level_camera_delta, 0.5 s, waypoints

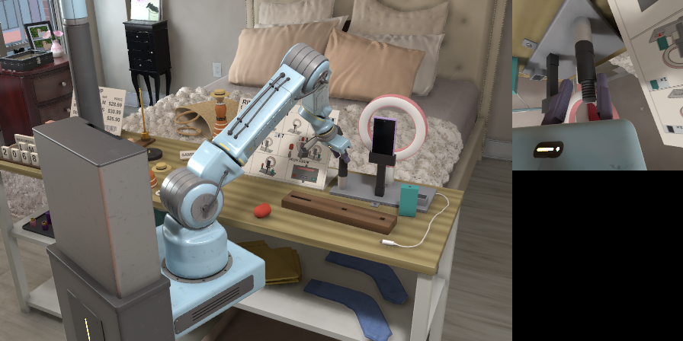R 240 698 1620, 41 87 28, -54 -1 84, 38. Base. Camera 827, -1 42 91, 100 2 0

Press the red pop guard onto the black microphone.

R426467459496495505508 B500500500
